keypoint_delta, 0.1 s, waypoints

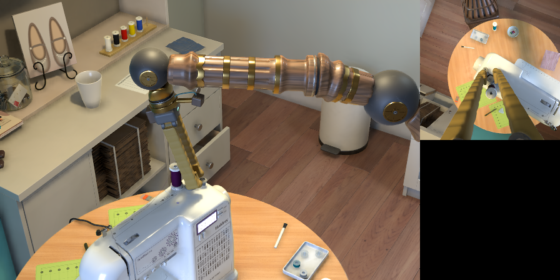R -75 1101 1367, 26 96 -3, -8 0 -100, 20. Camera 1454, -2 59 81, 100 3 0

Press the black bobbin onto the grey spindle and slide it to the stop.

R505506494480502510498502520
